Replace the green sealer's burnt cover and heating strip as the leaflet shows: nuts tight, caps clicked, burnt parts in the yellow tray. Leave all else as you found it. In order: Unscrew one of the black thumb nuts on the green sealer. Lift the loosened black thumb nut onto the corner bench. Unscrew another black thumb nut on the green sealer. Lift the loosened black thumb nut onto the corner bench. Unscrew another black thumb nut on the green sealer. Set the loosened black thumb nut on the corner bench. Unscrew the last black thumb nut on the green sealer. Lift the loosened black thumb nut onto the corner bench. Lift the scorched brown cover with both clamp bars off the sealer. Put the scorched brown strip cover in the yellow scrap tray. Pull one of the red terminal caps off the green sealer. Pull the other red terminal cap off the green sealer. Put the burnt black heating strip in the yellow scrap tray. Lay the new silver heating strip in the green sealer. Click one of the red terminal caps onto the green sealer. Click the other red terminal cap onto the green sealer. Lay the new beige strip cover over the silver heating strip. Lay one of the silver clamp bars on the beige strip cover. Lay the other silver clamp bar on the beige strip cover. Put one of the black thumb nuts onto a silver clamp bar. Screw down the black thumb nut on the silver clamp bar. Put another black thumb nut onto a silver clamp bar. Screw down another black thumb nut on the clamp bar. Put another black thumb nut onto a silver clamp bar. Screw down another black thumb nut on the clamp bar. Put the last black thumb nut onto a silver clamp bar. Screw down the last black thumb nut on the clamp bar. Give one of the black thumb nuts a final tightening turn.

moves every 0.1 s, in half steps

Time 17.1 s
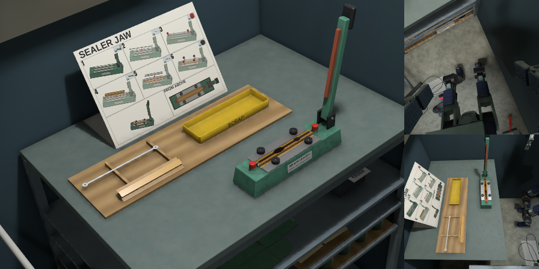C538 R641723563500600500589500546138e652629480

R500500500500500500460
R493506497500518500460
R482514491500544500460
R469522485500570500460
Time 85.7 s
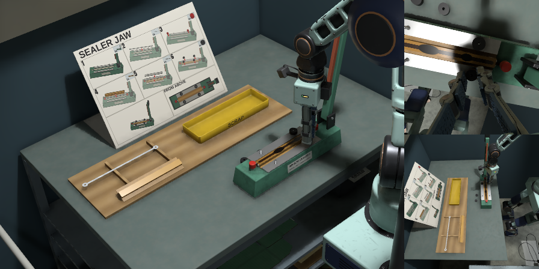C538 R552767582500600500540500592021e595637533

R500500500501382498500
R500500500501380498500
R500500500500388500500e537516520
R500500500500432500500
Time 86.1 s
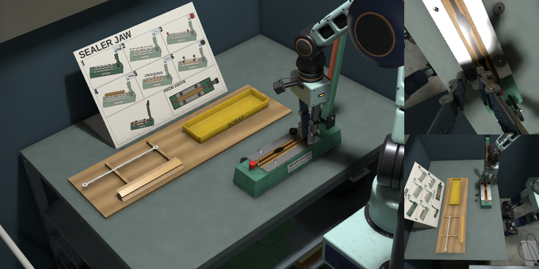C538 R552767582500600500455500589021e601640537

R500500500500476500500
hold
hold
R500500500500552500510
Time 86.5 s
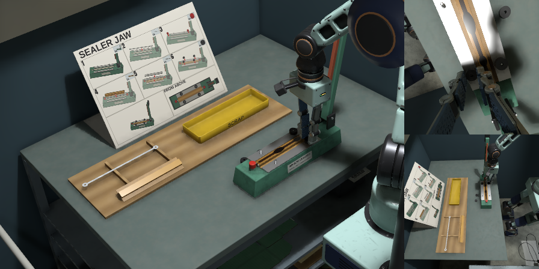C538 R552767582500600500445500584021e602641538

R500500500500600500509
R500500500500618500500
R500500500500618500500
R500500500500620500500e474492485
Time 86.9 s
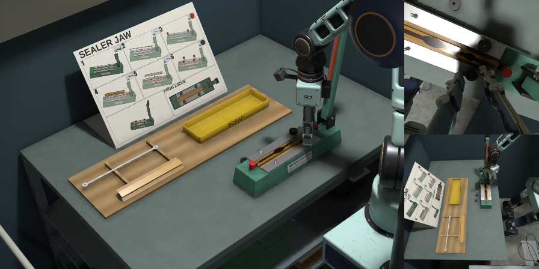C538 R552767582500600500534500594030e595638534

R500500500502620501500
R500500500502620501500
R498498499500618500500
R500500500499618502500
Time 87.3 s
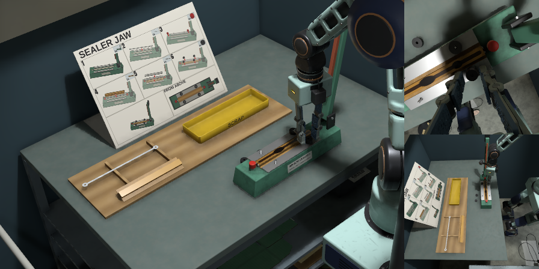C538 R552767582500600500591500542030e589636531

R500500500499620502500
R500500500500618500500
R500500500500616500500e485498494
R500500500500620500500
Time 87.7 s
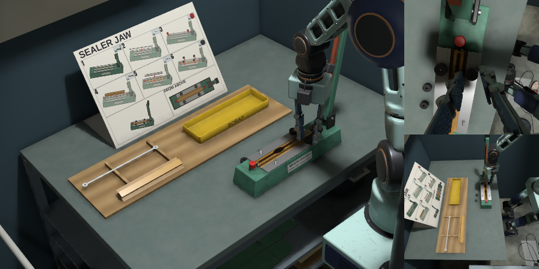C538 R552767582500600500584500446030e584636529

R500500500500618500500
R500500500500618500500
R500500500500620500500
R500500500502620501500
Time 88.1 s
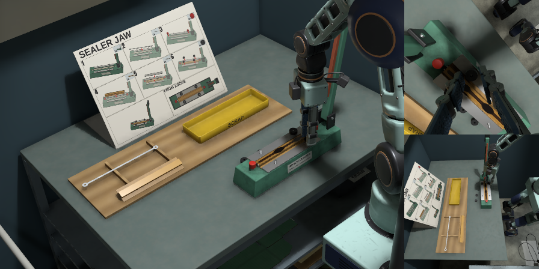C538 R552767582500600500510500400030e580635527

R500500500502618501500
R501500498500618500500e489500495
R500500500500600500482
R500500500500520500500
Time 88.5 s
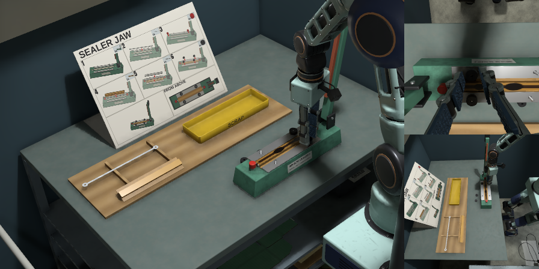C538 R552767582500600500439500420025e577635525

R500500500500432500500
R500500500498390499500
R500500500498380499500
R500500500500380500500
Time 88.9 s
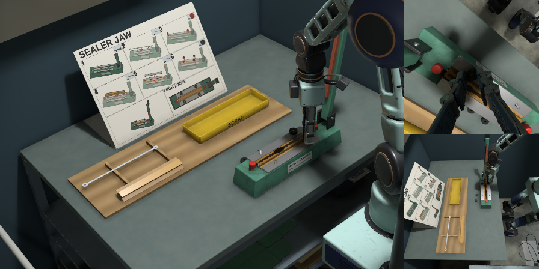C538 R552767582500600500504500400020e579635527

R500500500500380500500
R500500500500382500500e522502509
R500498500500382500500
R500498500500382500500
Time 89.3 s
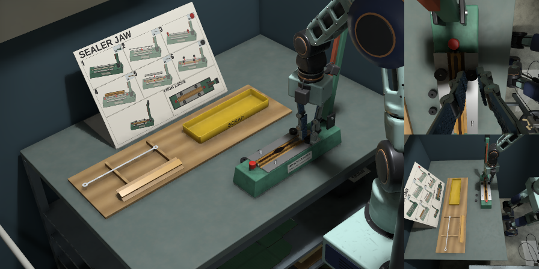C538 R552767582500600500587500450020e584635528

R500498500500380500500
R500498500501382498500
R500498500501380498500e525504512
R500500500500382500500
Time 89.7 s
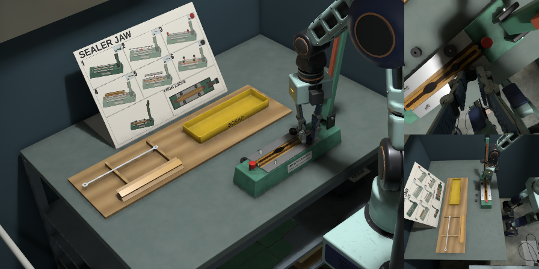C538 R552767582500600500593500537020e588636530

R500500500500380500500
R500500500501382498500
R500500500501382498500
R500500500500382500500e532510517
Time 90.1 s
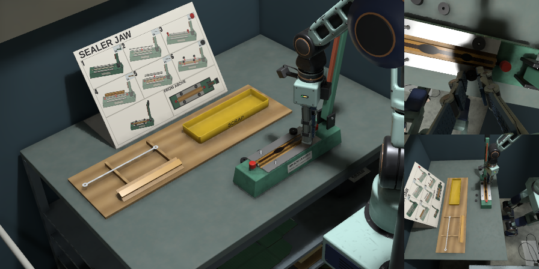C538 R552767582500600500530500596020e593637533

R500500500500382500500
R498500499500380500500
R498500499500388500500
R498500499500430500500e527512513
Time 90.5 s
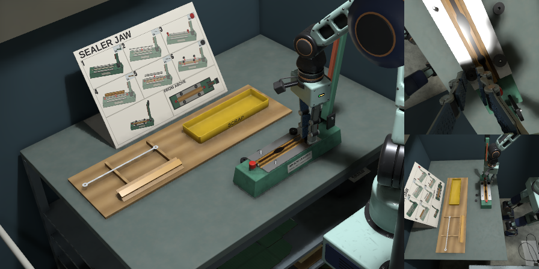C538 R552767582500600500449500586020e601640536

hold
R500500500500496500500
hold
hold
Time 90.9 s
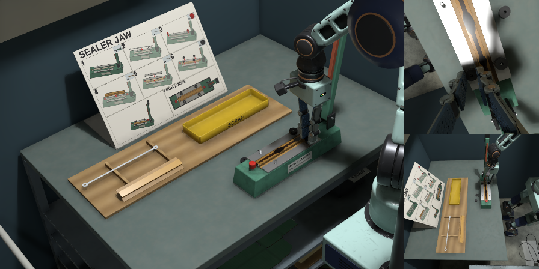C538 R552767582500600500445500584020e602641537

R498500499500550500510
R498500499500600500500
R500500500500618500500
R502498501499620502500
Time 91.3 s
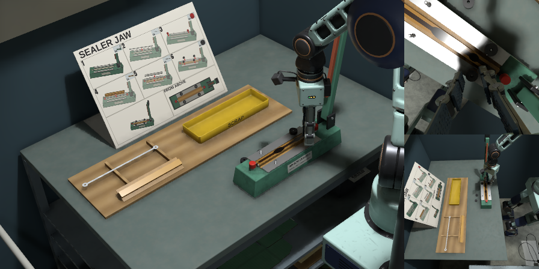C538 R552767582500600500513500599030e596638534

R500498500499618502500
R500500500500620500500e475494488
R500500500500618500500
R500500500500620500500
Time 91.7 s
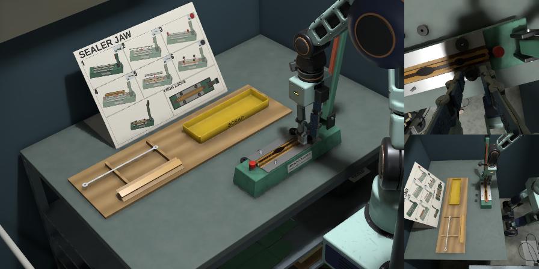C538 R552767582500600500586500552030e590637531

R500500500500620500500
R500500500500616500500
R500500500500618500500
R500500500500620500500
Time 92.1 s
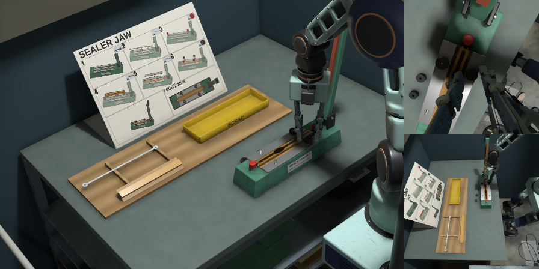C538 R552767582500600500594500465030e585636529

R500500500500618500500e488496493
R500498500502618501500
R500500500502618501500
R500500500500620500500
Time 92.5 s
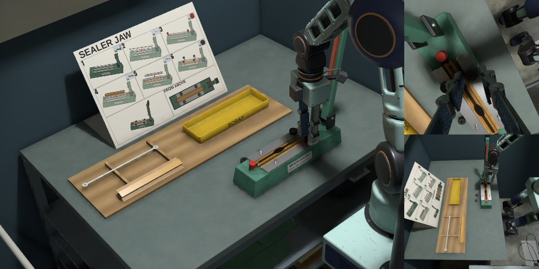C538 R552767582500600500532500405030e581635527

R500500500499618502500
R500500500500620500500
R501500498500618500500
R500500500500600500482
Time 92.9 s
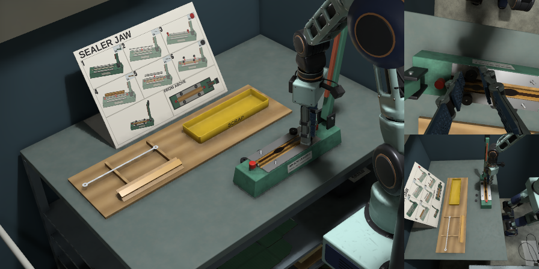C538 R552767582500600500447500415030e577635525

R500500500500518500500e504500502
R500500500500432500500
R500500500500390500500
R500500500500380500500
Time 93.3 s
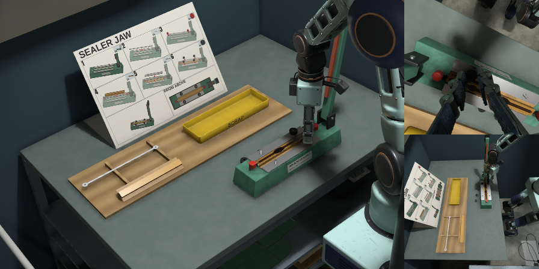C538 R552767582500600500493500400020e579635526

R500500500500380500500
R500500500500380500500
R500500500498382499500
R500500500499382497500e523502514
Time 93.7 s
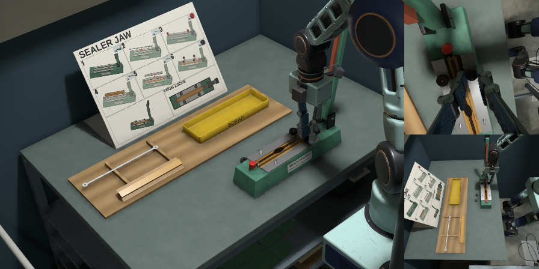C538 R552767582500600500573500432020e582635527

R500500500500380500500
R500500500500380500500
R500500500500380500500
R500500500500380500500
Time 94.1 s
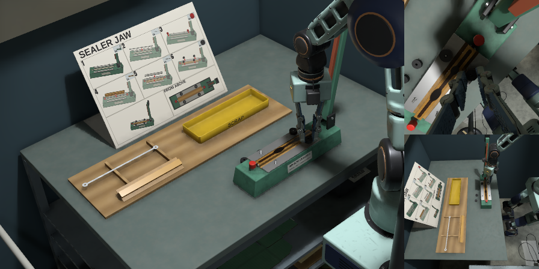C538 R552767582500600500599500516020e587635529

R500500500498382499500
R500500500498382499500e526508515
R500500500500382500500
R500500500500382500500
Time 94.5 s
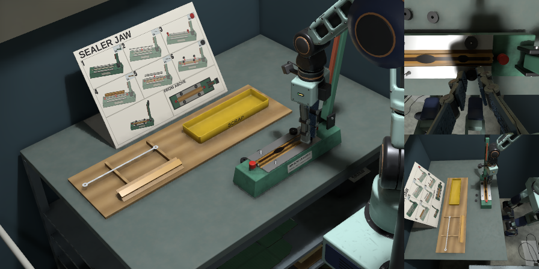C538 R552767582500600500549500587020e592637532

R500500500500382500500
R500500500500382500500e534510518
R500500500500382500500
R500502500500390500500
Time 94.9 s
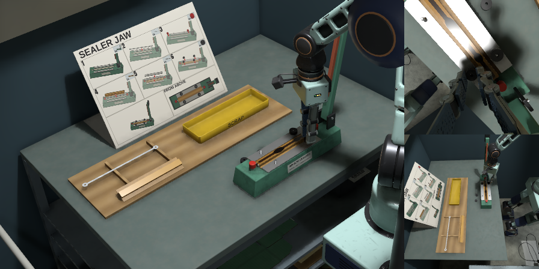C538 R552766582500600500474500597020e599639535

R500502500500430500500
R500500500500474500500
hold
hold
hold
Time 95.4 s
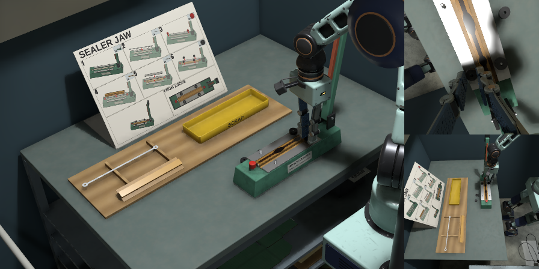C538 R552767582500600500445500584020e601640537

R500496500
R500490500
R500488500
R500488500
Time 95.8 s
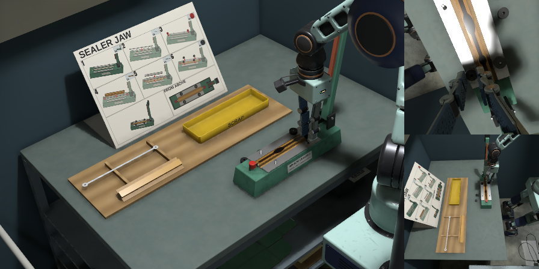C538 R552765582500600500446500584020e601639535

R500492500
hold
hold
R501500498500504500500
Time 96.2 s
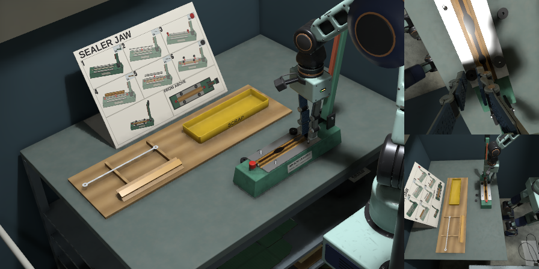C538 R552764582500600500446500584020e601639535

R501496492500526500500e496494488
R502490484500552500500e487486473
R504486474500578500500e474478457
R504484469500598500500e468474446
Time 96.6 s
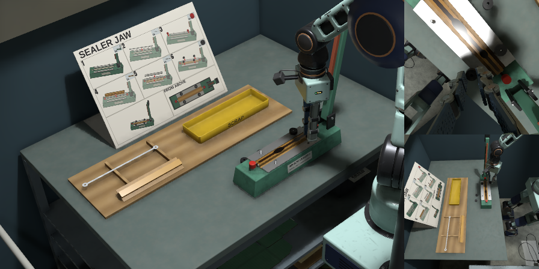C538 R553762578500600500489500599020e598636529

R505484467500604500500e468476446
R505486467500606500500e471480449
R505502467499606502500
R505524472499596502500
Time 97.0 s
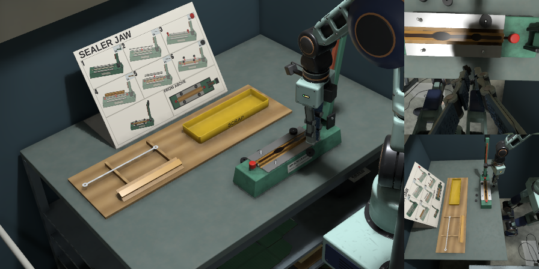C538 R554761571500600501563500578012e592632518

R502560484500562500500
R501568492498526499500
R501538498
hold
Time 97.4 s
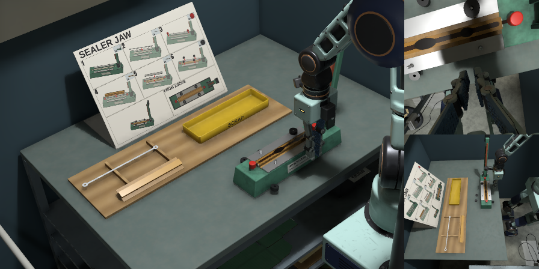C538 R554771569500600500577500564012e591634526

hold
R500500500500500500500
R500502500
hold
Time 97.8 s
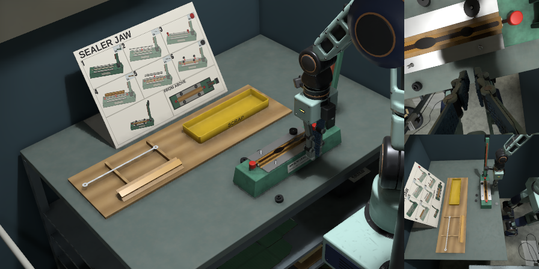C538 R554771569500600500577500564012e591634526

hold
hold
R489496489492480493520
R477494476485456483500
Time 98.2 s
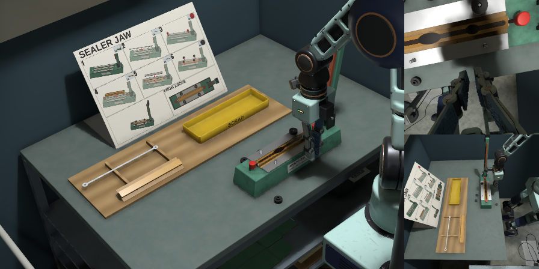C538 R553770568504600496570500572017e591635527

R467492465480436475500
R463490457481422466500
R462488456485418462500
R458488455489416459500
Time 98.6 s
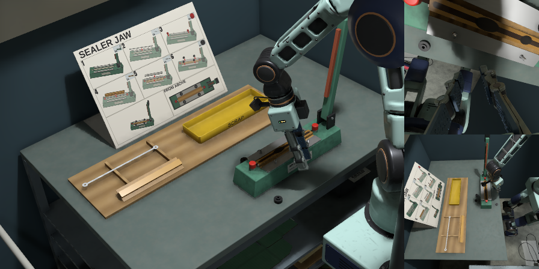C538 R545768559533594494519499598032e581639536

R458488455496416457500e417532529
R461488458503418460500e410530513
R461488458510418461500e403528495
R459488457516418461500e401526479
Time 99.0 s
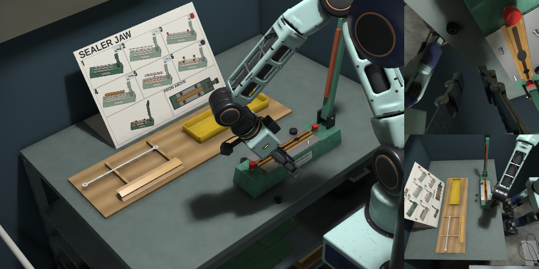C538 R536765550555579526457500590032e562646539

R457488457522418466500e400528464
R458494459525422471500e403530458
R468530467522436477500e398550469
R476564479517456485500e401568483
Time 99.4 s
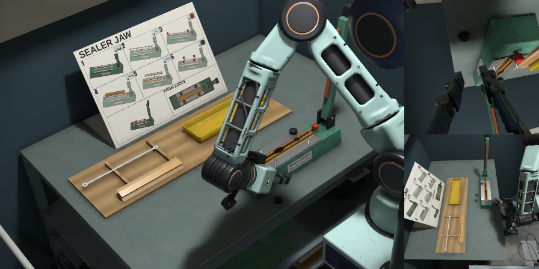C538 R528769542544561566417500556032e539654532

R489566491509478495500e429562495
R497548497
R501528498
hold
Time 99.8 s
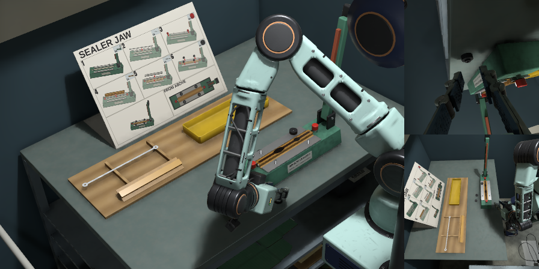C538 R527777541541558570414500551032e528664532

hold
hold
R503514503500500500500
R503526503
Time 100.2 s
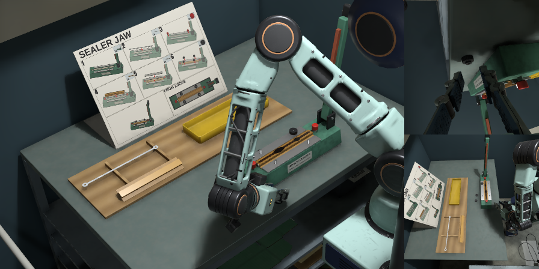C538 R527779541541559570414500551032e528664532

R504530502
R502524501
R500514500
hold
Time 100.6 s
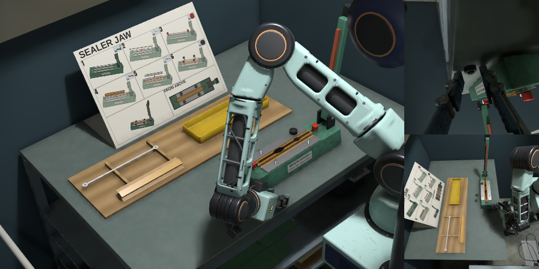C538 R528783542541559570414500551032e525669532

hold
R500502500
R500504500
R500508500
R500508500
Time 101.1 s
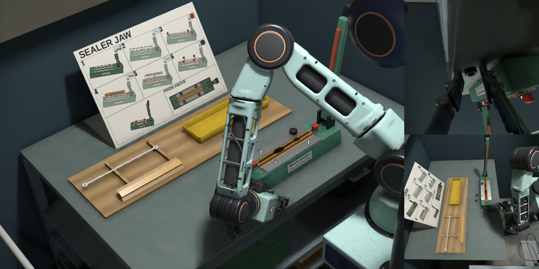C538 R528784542541559570414500551032e525669533

R500508500
R500500500
hold
hold
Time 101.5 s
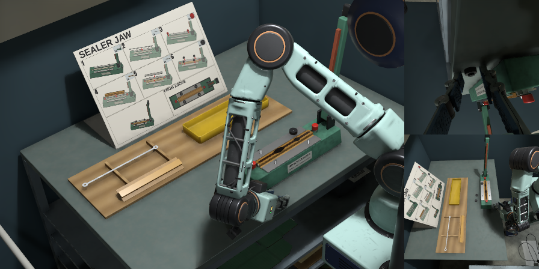C538 R528784542541559570414500551032e525669532

hold
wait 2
R500500500500500500479
hold
hold
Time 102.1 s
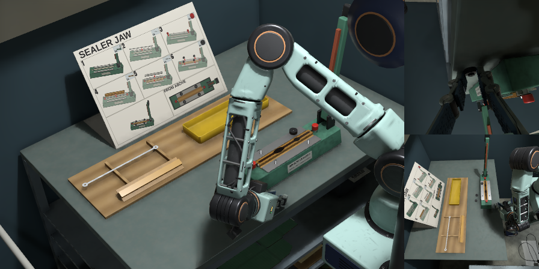C538 R528784542541559570414500551021e525669532

hold
hold
hold
hold
hold
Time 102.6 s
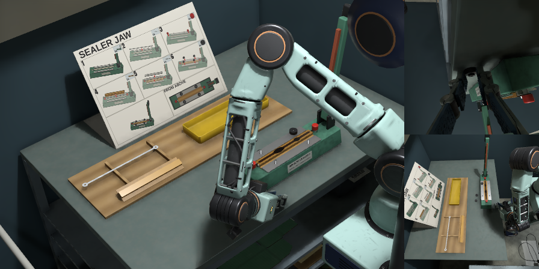C538 R528784542541559570414500551020e525669532

R500488500
R500474500
R498454499497500501500
R494438498495502502500
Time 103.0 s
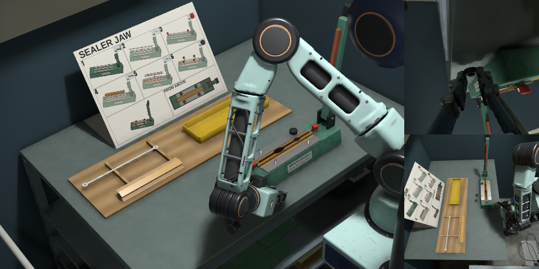C538 R527779542541560569414500550020e529664532

R487428495486506507500
R475428492476510516500e596422502
R466452488465516522500
R456478486456518529500
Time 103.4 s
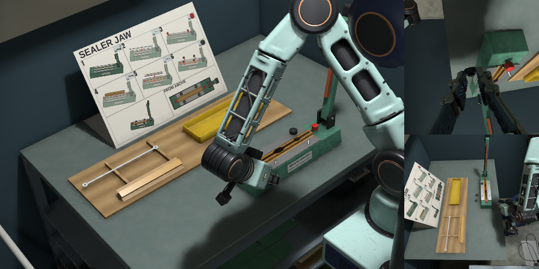C538 R523765540538575555418500557020e548648532

R448502483454518533500
R448514483455520536500
R448522485456520538500
R448524485457520541500e565506546
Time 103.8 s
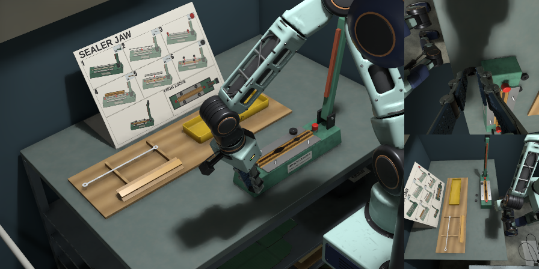C538 R512767536521595522427500568019e563644537

R447526483459518544500e564514554
R448526483460518544500e563522558
R448526483460520544500
R448526483461520547500
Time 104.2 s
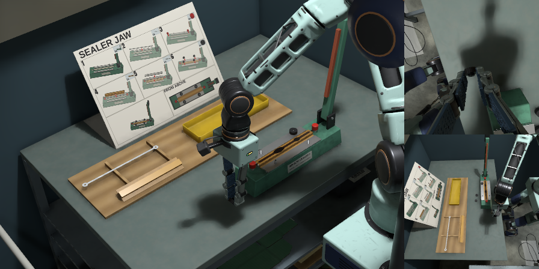C538 R500772532491599492437500578019e575648549

R447526483463520550500
R448526483467518549500
R458530487474516541500
R470532490481512531500
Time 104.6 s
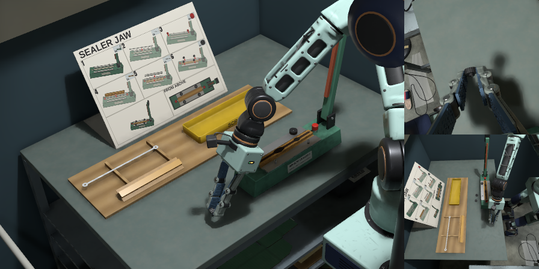C538 R490778529456586474448499585019e585660562

R483528493489508517500
R497522497
R501514498
hold
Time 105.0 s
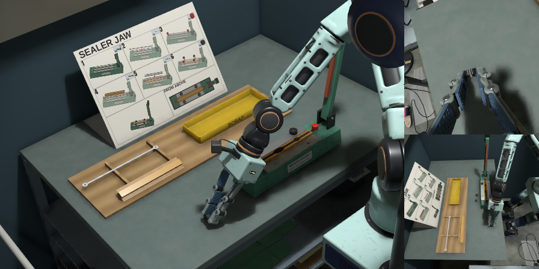C538 R487782529449581471451500587019e584664565

hold
hold
R501500498501500498500
R501500498504500491500
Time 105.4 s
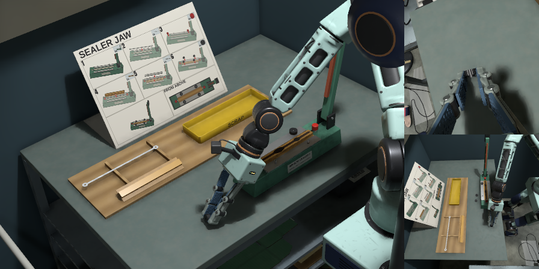C538 R488782529449581472451500587019e584664565

R498500499509500482500
R496500498513500479500
R499500497513500479500
R500500500508500486500
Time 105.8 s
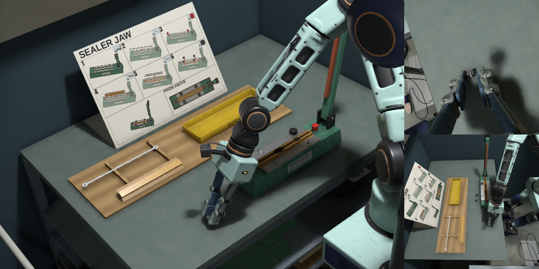C538 R487782528460589477451500587019e574656557

R500504500
R499506502
R500506500
R500508500
